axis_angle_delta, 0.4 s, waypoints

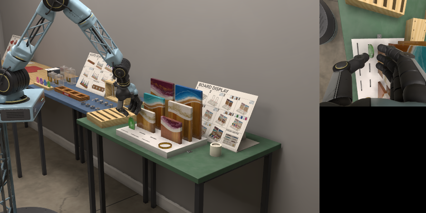R 648 74 141, 13 35 -93, 83 47 30, 20, tips 0 -22 176, 30 21 178, 0 21 178, -30 21 178. Base. Camera 595 -2060 812, 10 95 -29, 99 -10 0

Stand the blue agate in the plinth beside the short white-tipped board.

position: -0.5 6.5 4.1; rotation: -0.45 -0.89 -0.03 1.4; gripper: 2.1; thumb: 0.0 0.0 0.0; index: 0.0 0.0 0.0; middle: 0.0 0.0 0.0; ring: 0.0 -0.1 0.0
base: 0.0 0.0 0.0
